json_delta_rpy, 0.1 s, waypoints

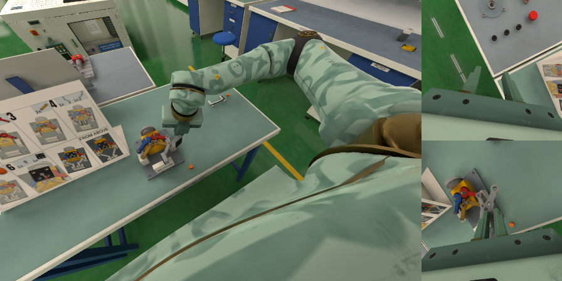R 433 -99 135, 30 17 -94, -32 -91 -26, 11. L 279 596 231, 29 36 -89, 79 -61 1, 44. Base. Camera 121 -37 527, 47 -29 -83, -52 -85 0

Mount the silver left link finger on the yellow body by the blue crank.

{"right": {"position": {"x": -12.9, "y": 29.3, "z": -0.6}, "rotation": {"roll": -2.3, "pitch": -1.3, "yaw": 16.5}, "grip": 0.00}, "left": {"position": {"x": 0.2, "y": -0.1, "z": 0.1}, "rotation": {"roll": 0.0, "pitch": 0.1, "yaw": -0.3}}, "base": {"forward": 0.0, "left": 0.2, "turn_left": 0.0}}
